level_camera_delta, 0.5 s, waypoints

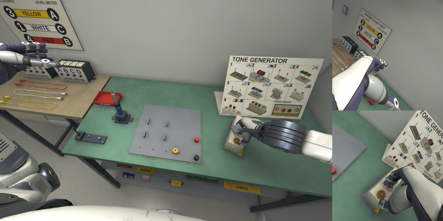R 296 497 280, 0 100 0, 19 0 98, 36, tips 15 21 124, 24 72 125, 6 72 125, -10 40 66, -22 39 60. L -335 199 372, 67 33 67, 69 6 -72, 96, tips 15 12 123, 21 -106 124, 4 -106 125, -13 -107 122, -28 -104 102. Base. Camera 1446, 0 76 65, 100 0 0

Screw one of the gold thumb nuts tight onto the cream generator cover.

R500519498500500500501t500500500i500500500m500500499r500500500l500500500 L500500500 B500500500
